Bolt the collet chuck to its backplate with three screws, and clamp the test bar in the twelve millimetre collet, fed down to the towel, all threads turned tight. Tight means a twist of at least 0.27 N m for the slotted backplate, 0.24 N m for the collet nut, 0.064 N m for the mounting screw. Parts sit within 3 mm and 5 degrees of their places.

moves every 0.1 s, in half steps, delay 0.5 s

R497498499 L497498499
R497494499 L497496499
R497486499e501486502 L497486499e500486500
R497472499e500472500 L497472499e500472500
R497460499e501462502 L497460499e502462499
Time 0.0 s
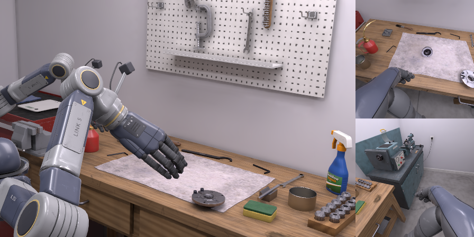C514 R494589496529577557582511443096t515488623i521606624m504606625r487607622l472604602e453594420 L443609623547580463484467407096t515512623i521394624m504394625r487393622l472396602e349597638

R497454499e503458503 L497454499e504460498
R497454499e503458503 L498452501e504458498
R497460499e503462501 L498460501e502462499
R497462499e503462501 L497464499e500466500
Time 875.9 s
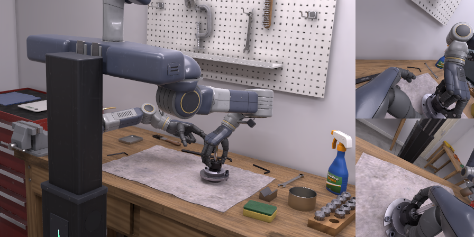C514 R542652663499600501417500445046t515516624i524577625m507576625r490540566l478539559e567581606 L524642690551547428418500442093t515507624i524399625m507399625r490460566l478461559e410632673

R498500496502614499500t506540486i497477495m499480494r500500497
R497500499502614499500t508538487i497479495m499481494r500500497l500500498
R498500501500610500500t505522495i498488498m500489497r500500499l500500499
R500502500500600500500t500503500i500499500m500499500r500500502l500500501
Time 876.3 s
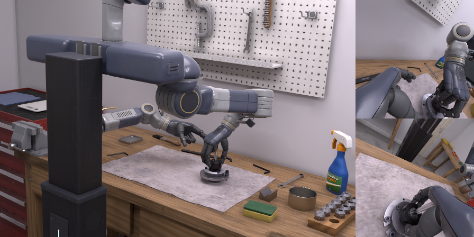C514 R542652663501600500407501465042t514518624i524576625m506575624r490540564l479539557e567581606 L524642690551547428418500442093t515507624i524399625m507399625r490460566l478461559e410632673

R500502500502588499500t499499500i500502500m500502500r500500502
R499500498503558501500t500498500i500503500m500503500e501440493
Rt501498500i500504500m500503500
R497498497502504499500t502495500i500504500m500505500r500500501l500499501
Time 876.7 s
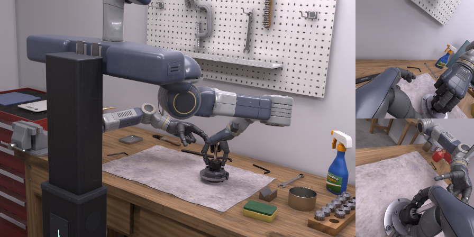C514 R542652663501600499417501555042t513518624i524576625m506574625r490540561l479540554e577579579 L524641689551547428418500442093t515507624i524399625m507399625r490460566l478461559e410632673

Rt503496500i500502500m500503500r500500502l500500502
Rt503498500r500500502l500500502
Rt502501500r500500502
Rl500500501
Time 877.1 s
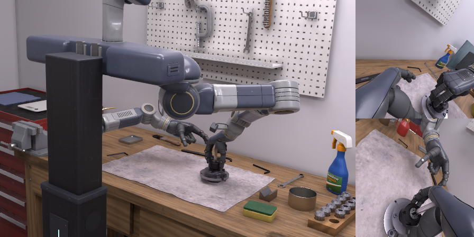C514 R543652663500600500448500585047t511515624i524578625m507577625r490540562l479540556e578569575 L524642690551547428418500442093t515507624i524399625m507399625r490460566l478461559e410632673

R498500501r500500501
Ri499500500l500500501
R497500499
hold
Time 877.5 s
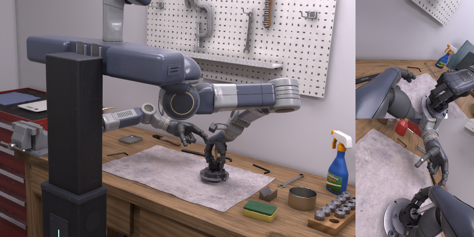C514 R542652663500600500448500585054t514512624i524581625m507581625r490540565l478540558e578567575 L524642690551547428418500442093t515507624i524399625m507399625r490460566l478461559e410632673

Rl501499501
hold
Rm500500501 Lm500501500
Lt500501500i498499500m499512499
Lt500503499i495497499m498537488
Lt500504499i493496499m499552465
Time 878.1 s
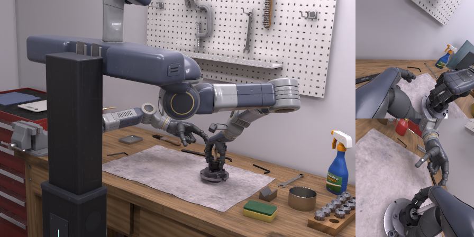C514 R542653663500600500448500585053t515513624i523581625m507581625r490540566l478540559e578568575 L524642690551547428418500442093t515507624i524399625m507399625r490460566l478461559e410632673

Lt500504499i494497499m500538458
Li496499499m501518465
hold
Lm501502493
hold
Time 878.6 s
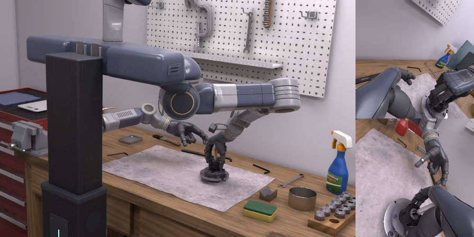C514 R542653663500600500448500585053t515513624i523581625m507581626r490540566l479539560e578568575 L524642690551547428418500442086t515508624i522397625m505417622r490460566l478461559e410632673

hold
R497498499500494500500i500499500 L500502496t500497501i500503501
R497498499500486500500 L505506491500502500500
R499500498500472500500 L511510485501504502500
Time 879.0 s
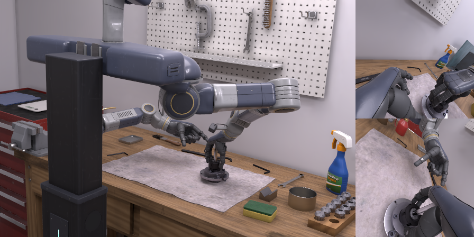C514 R542653663500600500448500585053t515513624i523581625m507581626r490540566l479539560e578568575 L524642690551547428418500442071t515512623i515395624m506456577r490460566l478461559e410632673

R499500498500460500500 L513514480503504501500
R497500497500452500500 L518520475502504499500
R497500497500444500500 L519522473502506499500
R497500499499440498500 L520520475503506501500
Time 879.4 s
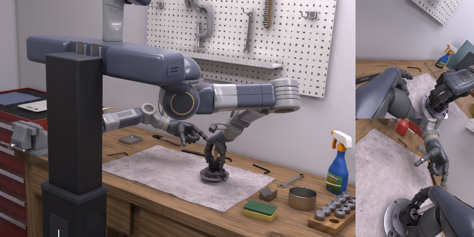C514 R542652663500600500446500584053t515513624i523581625m507581626r490540566l479539560e578568575 L525642690551547428418500442071t515512623i515395624m506457574r490460566l478461559e410632673

R497500499499442498500 L520520475501506502500
R497500497498442501500 L519522473501506502500
R497500497498442501500 L521522472503504501500
R497500499500448500500 L521522468503504501500
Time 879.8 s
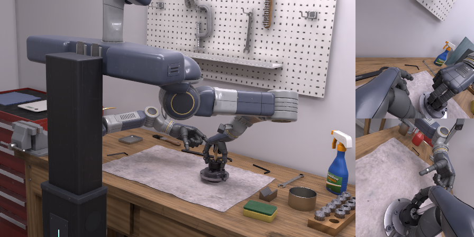C514 R542653663500600500425500566053t515513624i523580625m507581626r490540566l479539560e578576576 L528645685549548427417500445067t515509624i515397624m506457574r490460566l478461559e412633673

R497500499500456500500 L522524463e516498498
R497500497500468500500 L523526461500502500500
R498500496499480498500 L520526459
L518522460
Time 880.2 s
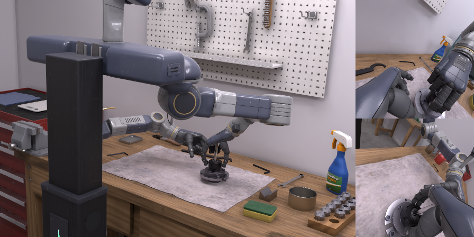C514 R542653663500600500404500527053t515513624i523580625m507581626r490540566l479539560e575581586 L533650680544549425414500449067t515509624i515397624m506457574r490460566l478461559e416633673

R499498498500498500500 L515518468
L509512479
L506506487t500496501i500507501
L502504488t500488501i500515501
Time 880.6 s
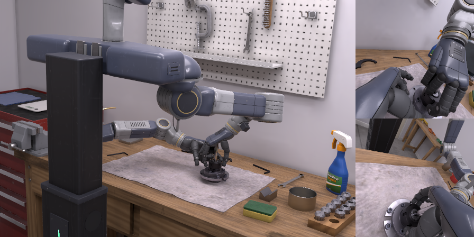C514 R542653663500600500400500493053t515513624i523580625m507581626r490540566l479539560e572581595 L538656673542550424413500451067t515509624i515397624m506457574r490460566l478461559e420633672

L500504489t500488500i500514500
Rt500501500 Lt500495500i500507500
Lt500493502i500504501m499500500r500500499l501499499
Rt500502500 Lt500476502i501520500m500500498r500499498l501499498
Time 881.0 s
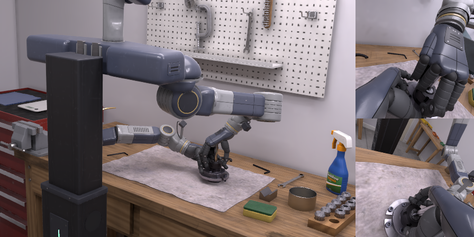C514 R542653663500600500401500489053t515513624i523580625m507581626r490540566l479539560e572581596 L542660666542550424413500451067t515509624i515397624m506457573r490460566l478461559e422635669

Lt502459499i503535495m500500497r500500497l501500497
Lt502457498i503537494m500500497r500500497l500500497
Lt502455495i503538492m500500497r500500497
Lm500500497r500500497l501499498
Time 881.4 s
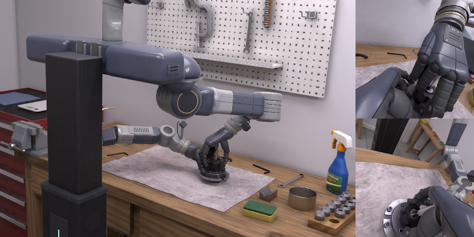C514 R542653663500600500401500489053t515512624i523580625m507581626r490540566l479539560e572581597 L542660666543550425413500451053t515503624i515412625m506457573r490460565l478461559e422635669

Rt501503500 Li504539492m500500497l501499498
Lm500500497r500499497l500499498
hold
Rt500503500 Lm500500497r500499497l500500498
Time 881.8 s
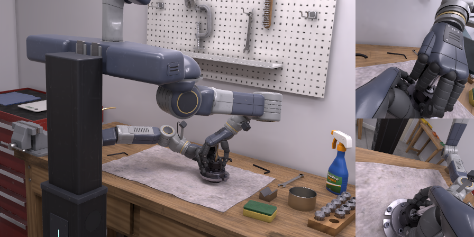C514 R542653663500600500401500489053t515512624i523580625m507581626r490540566l479539560e572581596 L542660666542550425413500451050t516501626i515414626m506456570r490460562l479461556e422635669

hold
hold
Lm500499499r500499498l500499499
Rt500504500
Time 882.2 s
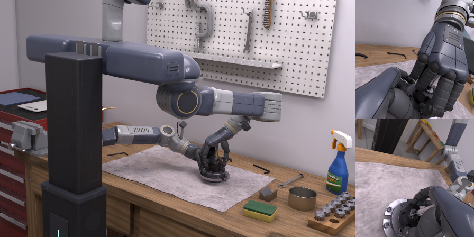C514 R542653663500600500401500489053t515512624i523580625m507581626r490540566l479539560e572581596 L542660666543550425413500451050t516500625i515414626m506456566r490459559l479459554e422635669

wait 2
Rt500501500i500492500m500491500
R500500496t499500500i500488500m500487500
Ri500488500m500488500
Rt501513498i500499499m499499498r500500499l500500499
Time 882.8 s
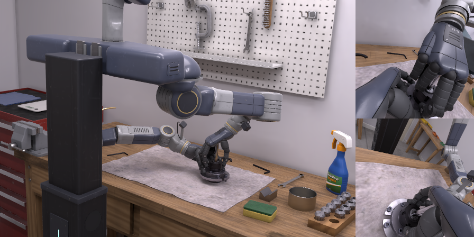C514 R542653663500600500401500489052t515513625i523580625m507581626r490540566l479539560e572581596 L542660666543550425413500451050t516501625i515414626m506455563r490457556l478458551e422635669

Rt502531494i499494498m499495496r500500497l500500498
Rt504544487i498486495m499487493l501500497
Ri498482495m500484494r500500497
Rt504542486i498478494m500481493r500500497l501501497
R498498496r500500497
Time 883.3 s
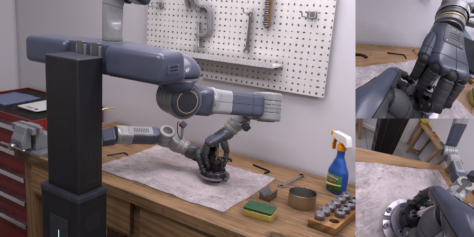C514 R542653663500600500401500489045t515511625i524572626m507571626r490540566l479539560e572581596 L542660666543550425413500451050t516500625i515414626m506455563r490457556l478458551e422635669

R500498494r500500497l500500498
Rm499481494r500500497l500500498
hold
R500500496500506500500t505542486r500501498l500501498
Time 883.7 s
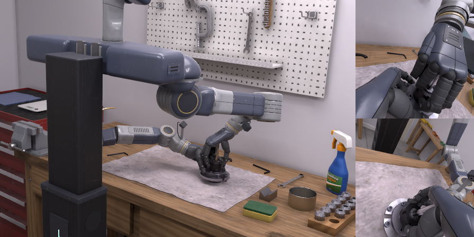C514 R542653663500600500401500489042t515516624i524574625m506573624r490540562l479539557e572581596 L542660666543550425413500451050t516500625i515414626m506455563r490457556l478458551e422635669

R500500496500518500500 Lt500457495
R500498496500526500500
R500498496500530500500r499501499l500501499
R501498497501530502500
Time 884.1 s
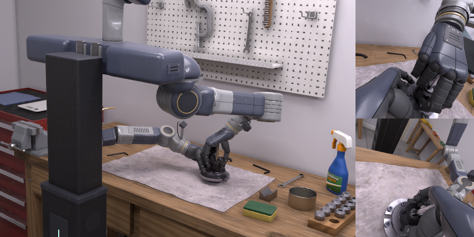C514 R542653662500600500401500489042t515516624i524573625m506573625r491540559l479540554e572581596 L542661666543550425413500451050t516500625i515414626m506455563r490457556l478458551e422635669

R499498498501530502500t511542486r499501499 L500502494500500500500
R499500498500532500500
R499500498500532500500t513542485m500480492r500502499
R499498498502530499500
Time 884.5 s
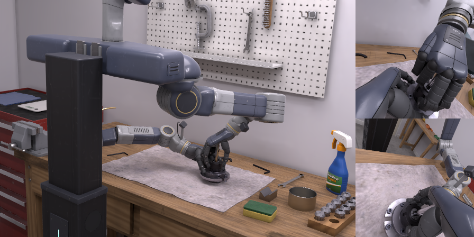C514 R542653662501600500400501503041t511517624i525573625m505573625r491541557l479541552e573581593 L542660666542550424413500451050t515500625i516414626m506455563r490457556l478458551e422635669

R499498498502530499500t515542485
R499498498500524500500 Lt503457495
Rt516542486i495478494
R497498497501506502500t517541485
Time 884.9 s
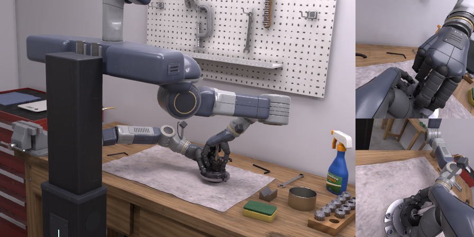C514 R542653662500600499403500526041t509517624i525573625m506573625r490542556l478541551e575581586 L542660666542550424413500451050t515500625i516414626m506455563r490457556l478458551e422635669

R497498497501504502500
Rt518542485
L499498498500500500500
hold
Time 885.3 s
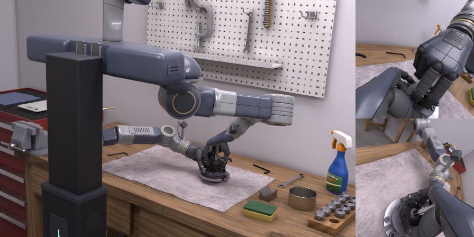C514 R543653662501600500409501542040t509518624i526573625m507573625r490543556l478541551e577580581 L542660665542550424412500452050t515500625i516414626m506455563r490457556l478458551e423635669

R497498497t518542485i496477493
hold
Rt511543484m499484494 Lt505457495i503536492
Rt503544484m500488495
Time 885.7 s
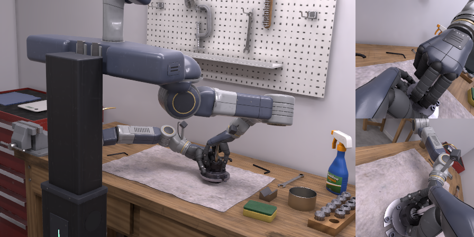C514 R543653662501600500410501543041t510517624i524574625m506573625r490543556l478541551e577580581 L542660665541550424412500452050t515500625i516414626m506455563r490457556l478458551e423635669

Rt496544485i499479494m500491496 Lt506464496i503521495
Rt497539489i499481495m501492497 Lt505472498i502513497
Rt497519497i500491498m500496499 Lt502488500i501506499
Rt501500500i499500500m499500500 Lt500501500i499500500
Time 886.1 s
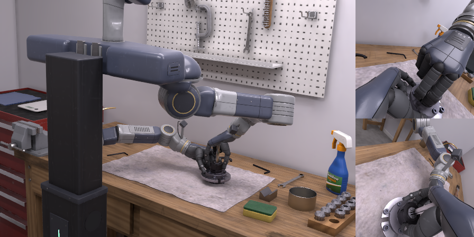C514 R544653662502600500410502544040t526515624i522573625m506567624r490543556l478541551e577579580 L542660667541550424412499452043t513497625i515423626m506455563r490457556l478458551e423634670

Rt501499500i500502500m500502500 Lt500502500i500499500
Rt501499499i500504500m500504500 Lt500502500i500498500
Rt500500499i500505500m500505500 Lt500502501i500497500
Rt495497500i500510500m500513501r500499502l500499502 Lt501509499i501486500m500501504r500502502l500501502
Rt491496500i501510500m501515501r500498506l500499503 L498500494t501511498i501472498m500501507r500502506l500501503
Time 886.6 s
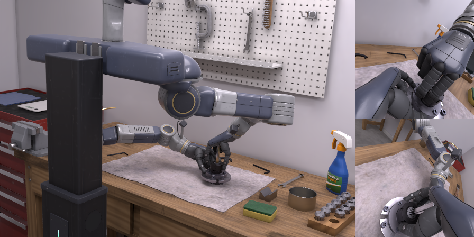C514 R544653661501600499410502544041t528513624i522572625m505566624r490543556l478541551e577579580 L541660667541550424412499452042t513497625i515424625m506455563r490457556l478458551e423634670

Rt489497500i502507500m501512501r500499504 Lt501510497i501475497m500501507r500500505l501503504
Rt490500500r500497504l501499505 Lt501504499i500489498m500500506r500500503l501501505
Rt495502500m500503500r500498504 Li500501500m500500504r500500502
Rl501499504 Li500503501r500500502l500500503
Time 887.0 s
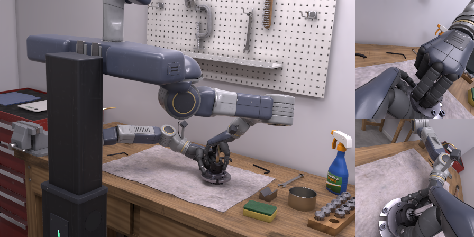C514 R543653662500600500410500544051t529508624i522577625m505571624r490543556l478541551e577579581 L542660666541550424412499452050t513503625i514420626m506456563r490457556l478458551e423634670

Rt500502500l500500502 Lr500500502
Rm501501500r500501502 Lt501500500m500500501r500500502l500500502
Rl500500501 Lr500500502
hold
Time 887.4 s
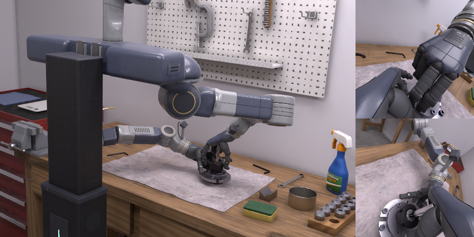C514 R543653662500600500410500544065t516505624i523586625m506584625r490540562l479540556e577580581 L542661665541550424412500452072t514513623i515394623m506457572r490459562l479461557e423635669

Rt499501500 Lr500501501
Rm500501501 Lr500501501
hold
Lt500499500
Rm500501500 L497500497500498500500
R497494499 L494498502
R497486499m500500499 L491494510t500501500
R499470498 L487484520
R497454499m500499500 L482476529
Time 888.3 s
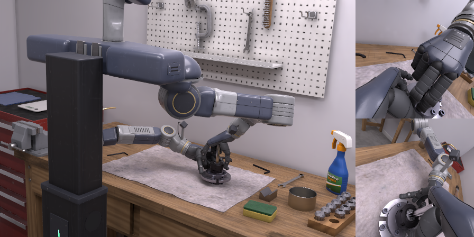C514 R543653662500600500410500544063t515507624i523586625m507586626r490540566l479539560e577580581 L542661665542550424412500452071t515513623i515397624m506457574r490460566l479461560e423635669

R497438499 L476472536t500499500
R497428499 L473468541t500497501
R501424497 L471462546
R503424492497500499500 L469456551
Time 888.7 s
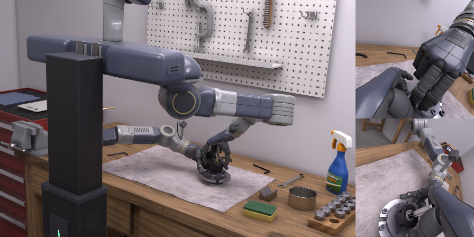C514 R543652662500600500410500544063t515507624i523586625m507587625r490540566l479539560e577579580 L541660666542550424413500451070t515512623i515397624m506457574r490460566l479461560e422635669

R514436481497502497500 L467450557e485476532
R528450467495504493500 L462444561e485472536
R542462450493504492500 L464444560e488472533
R556474436491506489500 L468448554e492472529
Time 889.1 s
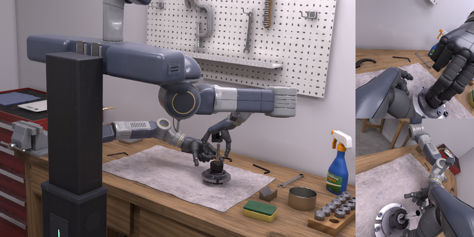C514 R543639662500600500410500544063t515508624i523586625m507586625r490540566l479539560e577572579 L537654674542550424413500451070t515511623i515397624m506457574r490460566l479461560e419633671

R565482426490506487500e499480444 L475460540e495478524
R567486425488506487500e498498442 L483474526
R562486429489508489500e497502450 L490486513
R556486436491508489500e496508454
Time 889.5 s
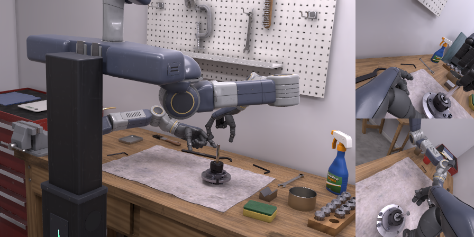C514 R546625658503600498411504545063t515508624i523586625m507586625r490540566l479539560e578562574 L530644687542550424413500451068t515510624i515397624m506457574r490460566l479461560e416629678

R543490452492504490500e498512468
R526494468493502494500
R513496484
hold
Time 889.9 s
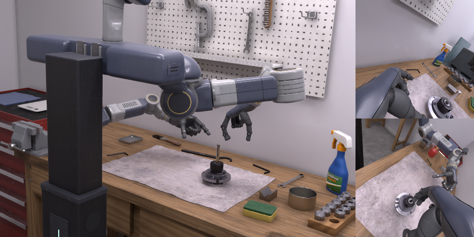C514 R561621643512599491414515549063t515508624i523586625m507586625r490540566l479539560e577558562 L524635697542550424413499451068t515510624i515397624m506457574r490460566l479461560e414624682

hold
hold
hold
hold
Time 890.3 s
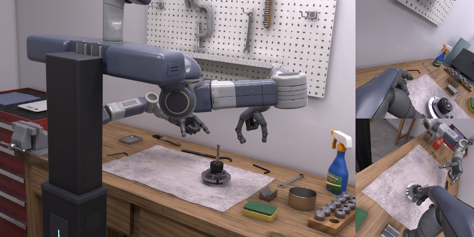C514 R571618632517597485417523551063t515508624i523586625m507586625r490540566l479539560e576559553 L524634697542550424413499451068t515510624i515397624m506457574r490460566l479461560e414624683

R496498500
hold
hold
hold
hold
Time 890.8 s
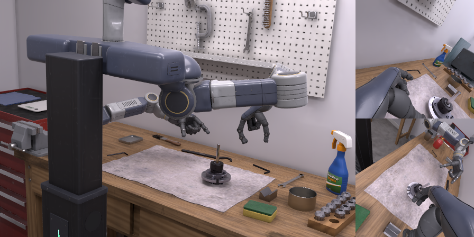C514 R572618631518597484417524551063t515508624i523586625m507586625r490540566l479539560e576559553 L524635697542550424413499451068t515510624i515397624m506457574r490460566l479461560e414624683

hold
hold
hold
hold
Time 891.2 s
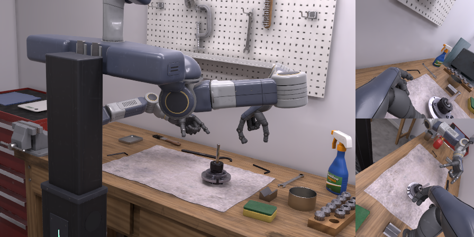C514 R571618631518597484417524551063t515508624i523586625m507586625r490540566l479539560e576559553 L524635697542550424413499451068t515510624i515397624m506457574r490460566l479461560e414624683

hold
hold
hold
hold
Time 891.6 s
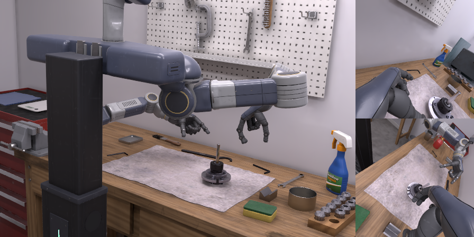C514 R571618631518597484417524551063t515508624i523586625m507586625r490540566l479539560e576559553 L524635697542550424413499451068t515510624i515397624m506457574r490460566l479461560e414624683

hold
hold
hold
hold
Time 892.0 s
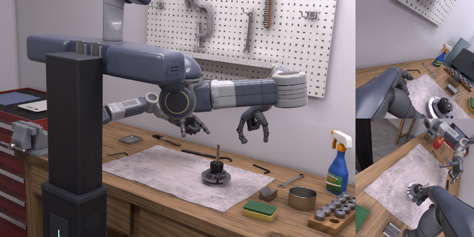C514 R571618631518597484417524551063t515508624i523586625m507586625r490540566l479539560e576559553 L524635697542550424413499451068t515510624i515397624m506457574r490460566l479461560e414624683

done
